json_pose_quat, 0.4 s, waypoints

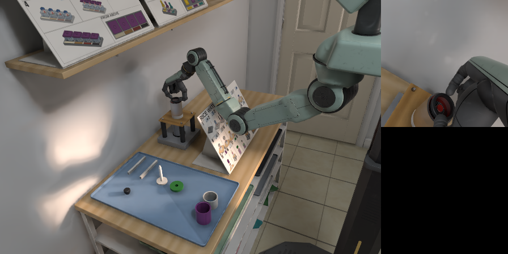R 781 -66 233, 0 0 -100, 100 5 0, 24, tips 22 26 129, 22 86 131, 8 53 79, -13 50 69. Base. Camera -70 902 877, 53 -66 -53, -80 -59 -6
{"arm": {"position": [0.781, -0.066, 0.233], "rotation": [0.001, 0.690, 0.724, 0.002], "gripper": 0.024, "thumb": [0.022, 0.026, 0.129], "index": [0.022, 0.086, 0.131], "middle": [0.008, 0.053, 0.079], "ring": [-0.013, 0.050, 0.069]}, "base": [0.000, 0.000, 0.000]}

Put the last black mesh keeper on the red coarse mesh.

{"arm": {"position": [0.781, -0.066, 0.227], "rotation": [-0.001, 0.689, 0.725, 0.002], "gripper": 0.009, "thumb": [0.022, 0.030, 0.128], "index": [0.023, 0.081, 0.129], "middle": [0.008, 0.052, 0.079], "ring": [-0.013, 0.050, 0.070]}, "base": [0.000, 0.000, -0.001]}
